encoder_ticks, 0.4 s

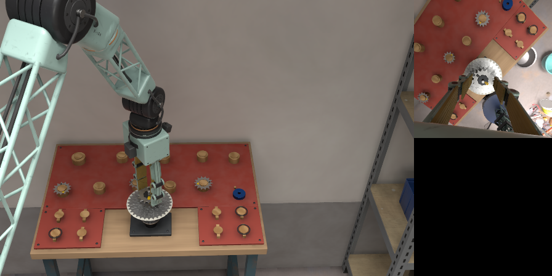R joints 30 36 115 0 30 27, 627 -338 154, 0 0 -100, -83 -55 0, 67. Torso joints 156. Base. Camera -513 -428 1343, 76 -5 -65, -4 -100 3
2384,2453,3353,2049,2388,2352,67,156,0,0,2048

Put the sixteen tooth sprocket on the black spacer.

2384,2462,3357,2052,2374,2350,57,156,0,0,2048
